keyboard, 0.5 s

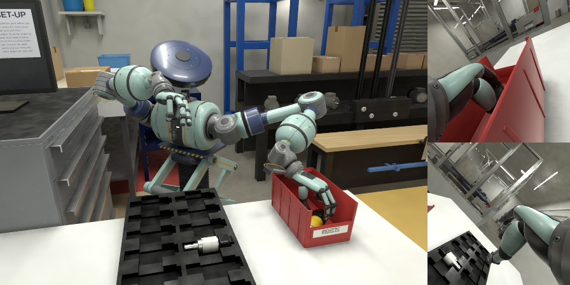R -98 247 763, 10 79 -61, 43 -58 -69, 90, tips 14 1 124, 22 105 124, 4 106 125, -9 32 71. L 306 516 748, 18 94 -29, -72 33 61, 34, tips 15 -22 124, 23 -70 125, 7 -70 125, -10 -43 56. Camera 558, 0 35 94, 100 1 0

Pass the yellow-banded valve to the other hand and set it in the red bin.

L> f4 x15 thumb -1 9 5 index 1 -5 2 middle 0 -5 2
